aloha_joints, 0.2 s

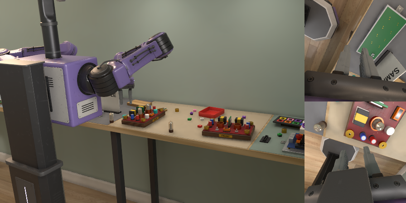R joints 113 21 66 103 -47 -85 65, 447 -28 129, 0 0 -100, 55 -83 1, 36. L joints 124 78 65 128 -43 -112 18, 389 292 184, -1 -1 -100, 92 38 -1, 23. Torso joints 723. Base. Camera -833 -1091 600, 79 55 -28, 56 -83 -5
[2.162, 1.368, 1.128, 2.239, -0.745, -1.963, 0.314, 0.25, 1.974, 0.375, 1.149, 1.802, -0.824, -1.479, 1.134, 0.38, 0.723, 0.000, 0.000, 0.000]

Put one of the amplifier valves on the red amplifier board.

[2.162, 1.366, 1.128, 2.240, -0.745, -1.964, 0.316, 0.25, 1.974, 0.378, 1.149, 1.805, -0.826, -1.478, 1.134, 0.38, 0.723, 0.000, 0.000, 0.093]
